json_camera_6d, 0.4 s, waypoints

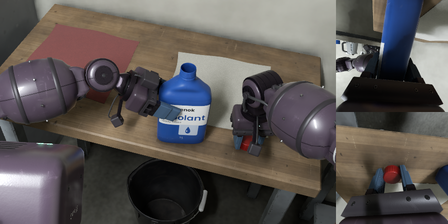R 193 70 960, -5 68 73, -100 -2 -5, 38. L 10 -21 896, 89 34 32, 3 -73 68, 57. Camera 1519, 5 -68 -73
{"right": {"position": [0.193, 0.070, 0.960], "rotation": [0.021, 0.735, -0.678, -0.999, -0.016, -0.048], "gripper": 0.038}, "left": {"position": [0.010, -0.021, 0.896], "rotation": [-0.463, 0.597, 0.655, 0.029, -0.729, 0.684], "gripper": 0.057}}

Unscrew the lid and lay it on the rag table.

{"right": {"position": [0.193, 0.070, 0.961], "rotation": [0.021, 0.736, -0.677, -0.999, -0.015, -0.047], "gripper": 0.049}, "left": {"position": [0.011, -0.020, 0.897], "rotation": [-0.464, 0.591, 0.660, 0.030, -0.734, 0.679], "gripper": 0.051}}
